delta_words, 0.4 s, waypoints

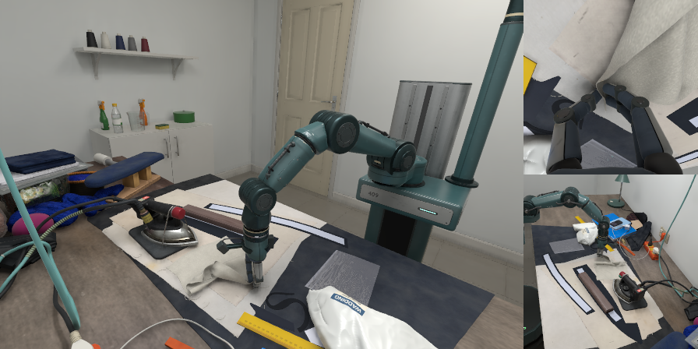R -3 472 521, -1 100 3, -27 -3 96, 1, tips 0 -18 122, 10 -3 121, -10 -2 121. Camera 485, 1 36 93, 100 -3 0

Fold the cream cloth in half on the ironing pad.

R down 1 away 1 tipaway 0 close 1t500533481i500480487m500481487
